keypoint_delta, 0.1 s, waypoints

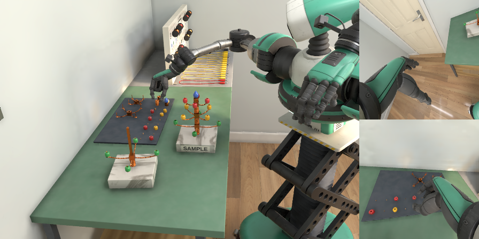R -132 589 1320, -23 91 -34, -82 0 57, 16, tips 15 25 124, 15 69 126, 7 43 74, -10 40 66, -21 39 60. L 292 350 673, 0 100 0, 86 0 51, 96, tips 15 12 123, 21 -106 124, 4 -106 125, -13 -107 122, -28 -104 102. Base. Camera 1537, -3 47 88, 100 6 0

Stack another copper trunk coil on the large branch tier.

R500505531495500501502500495t500500500i500499500m500500500r500500498l500500500 L500499500 B500501501
